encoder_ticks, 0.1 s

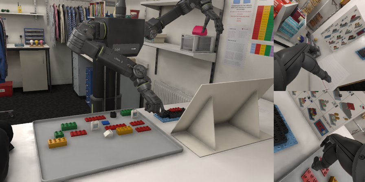R joints 86 39 -114 94 46 -42 68, 584 -144 58, 0 0 -100, 97 23 0, 24, tips 14 14 91, 14 64 91, 5 36 62, -8 34 55, -18 33 50. L joints -17 124 36 108 103 -63 40, 499 299 425, 0 0 -100, -100 0 0, 81, tips 13 10 103, 18 -89 104, 3 -89 105, -11 -90 102, -24 -88 86. Torso joints 892. Base. Camera 1326 -808 471, -76 58 -29, 59 81 5
3021,2489,754,3115,2572,1569,2820,24,14,14,91,14,64,91,5,36,62,-8,34,55,-18,33,50,1858,3457,2456,3277,3217,1329,2499,81,13,10,103,18,-89,104,3,-89,105,-11,-90,102,-24,-88,86,892,0,0,2048

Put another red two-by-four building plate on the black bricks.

2999,2508,773,3099,2537,1506,2922,23,14,14,91,14,64,92,5,36,62,-9,34,55,-17,33,50,1858,3457,2455,3278,3216,1330,2499,81,13,10,103,18,-89,104,3,-89,105,-11,-90,102,-24,-88,86,892,0,0,2048
